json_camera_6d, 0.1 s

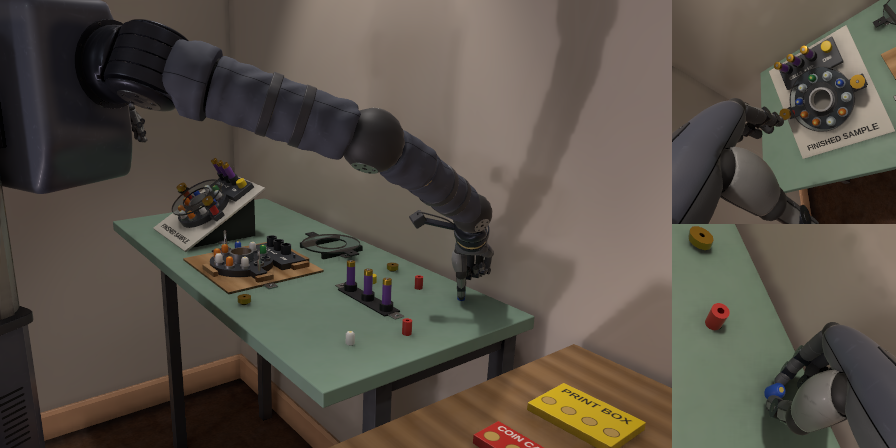R 260 136 1307, -1 96 29, 28 -27 92, 4, tips 15 32 124, 16 58 125, 7 44 72, -10 40 64, -22 39 57. L -520 -203 1533, -1 96 29, -66 22 -72, 96, tips 15 12 123, 21 -106 124, 4 -106 125, -13 -107 122, -28 -104 102. Base. Camera 526, 1 -96 -29
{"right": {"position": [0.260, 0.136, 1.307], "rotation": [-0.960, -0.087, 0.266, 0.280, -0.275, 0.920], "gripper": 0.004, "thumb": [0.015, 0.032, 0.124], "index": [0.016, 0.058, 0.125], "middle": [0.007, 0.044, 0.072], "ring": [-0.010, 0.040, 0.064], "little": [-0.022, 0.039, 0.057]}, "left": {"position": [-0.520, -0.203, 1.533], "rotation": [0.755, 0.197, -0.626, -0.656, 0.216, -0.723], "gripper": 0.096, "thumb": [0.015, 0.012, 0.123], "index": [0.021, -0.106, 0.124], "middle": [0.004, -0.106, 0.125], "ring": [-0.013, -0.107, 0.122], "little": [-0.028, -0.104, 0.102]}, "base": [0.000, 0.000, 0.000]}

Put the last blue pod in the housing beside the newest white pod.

{"right": {"position": [0.258, 0.124, 1.305], "rotation": [-0.960, -0.088, 0.266, 0.280, -0.275, 0.920], "gripper": 0.000, "thumb": [0.017, 0.046, 0.120], "index": [0.018, 0.045, 0.121], "middle": [0.007, 0.044, 0.069], "ring": [-0.010, 0.040, 0.061], "little": [-0.021, 0.040, 0.055]}, "left": {"position": [-0.520, -0.203, 1.533], "rotation": [0.755, 0.197, -0.626, -0.656, 0.217, -0.723], "gripper": 0.096, "thumb": [0.015, 0.012, 0.123], "index": [0.021, -0.106, 0.124], "middle": [0.004, -0.106, 0.125], "ring": [-0.013, -0.107, 0.122], "little": [-0.028, -0.104, 0.102]}, "base": [0.000, 0.000, 0.000]}
